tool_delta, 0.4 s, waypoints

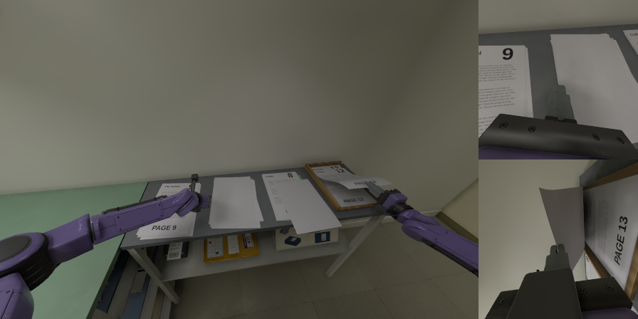R 575 508 499, -14 4 99, 1 100 -4, 2. L -151 579 485, 17 72 67, 97 0 -25, 0. Base. Camera 1511, 0 59 81, 100 0 0

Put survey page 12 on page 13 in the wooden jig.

R500592462496500500498 L500500500 B500500500
